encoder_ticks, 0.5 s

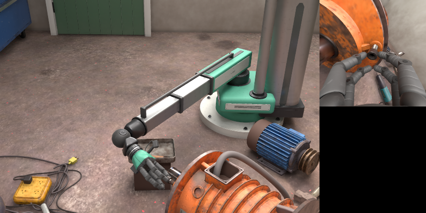R joints -55 213 213 73 -82 -43, 402 900 270, -70 66 -29, 34 66 67, 24, tips 18 -20 146, 18 19 145, -18 9 144, -18 -10 143. Torso joints 12. Camera 349 1907 1184, 6 -86 -51, -100 -6 -1
1426,213,213,2877,1111,1564,24,18,-20,146,18,19,145,-18,9,144,-18,-10,143,12

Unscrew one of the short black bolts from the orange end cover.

1424,204,204,2860,1112,2211,22,18,-19,146,18,19,146,-18,10,145,-18,-12,145,12
